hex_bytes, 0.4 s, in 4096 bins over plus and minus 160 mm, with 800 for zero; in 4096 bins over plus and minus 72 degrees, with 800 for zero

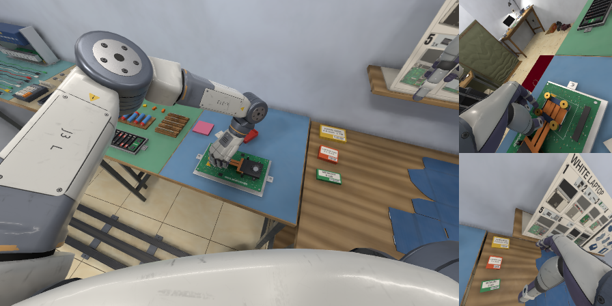R 416 197 325, 0 100 0, 73 0 69, 96, tips 15 -12 123, 21 106 124, 4 106 125, -13 107 122, -28 104 102. L -30 503 330, -1 100 0, 78 1 63, 11, tips 15 -29 124, 15 -65 126, 6 -44 74, -10 -41 66, -22 -39 60. Base. Head -5 54. Camera 564, 0 81 59, 100 0 0

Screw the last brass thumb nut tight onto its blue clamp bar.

8008008008008008000008008008008008008008008008008008008008008008007FA8078038017FE6B9E31800800800800800800800800800800800800800800800800800800800800
